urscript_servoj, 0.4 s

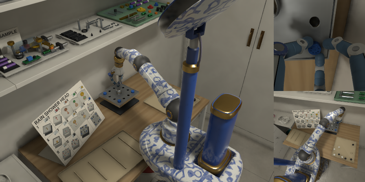R joints 17 65 -10 44 17 67 0, 687 -203 105, 12 8 -99, 89 -45 7, 22, tips 0 -21 147, 13 8 145, -18 12 147. Torso joints 578. Base. Camera -408 829 1118, 53 -61 -59, -76 -65 -2
servoj([0.2913, 1.1414, -0.1790, 0.7715, 0.3010, 1.1685, -0.0084])
rq_move(215)
set_thumb([0.000, -0.021, 0.147])
set_index([0.013, 0.008, 0.145])
set_middle([-0.018, 0.012, 0.147])
set_torso([0.578])
set_base([0.000, 0.000, 0.0000])

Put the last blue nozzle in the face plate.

servoj([0.2912, 1.1353, -0.1793, 0.7696, 0.3001, 1.1761, -0.0069])
rq_move(199)
set_thumb([0.000, -0.026, 0.147])
set_index([0.018, 0.010, 0.145])
set_middle([-0.022, 0.014, 0.147])
set_base([0.000, 0.000, 0.0001])
